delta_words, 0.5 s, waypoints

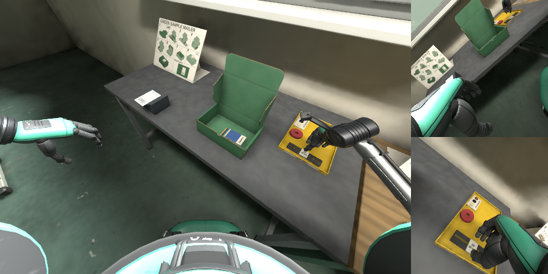R 407 451 299, -2 100 2, 66 0 75, 27, tips 15 26 125, 21 68 125, 4 68 125, -13 68 121, -27 70 109. L -364 350 210, 0 100 -1, -71 -1 -71, 66, tips 15 -6 124, 21 -88 125, 4 -88 125, -13 -89 121, -27 -91 109. Base. Head 0 47. Camera 1306, 0 80 60, 100 0 0

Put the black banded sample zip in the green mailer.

R right 12 down 28 away 6 tipaway 2 cw 3 tipleft 1 open 15t500492500i500507500m500507500r500507500l500507500 L left 1 up 1 open 1t500500500i500500500m500500500r500500500 B500500500 E500500
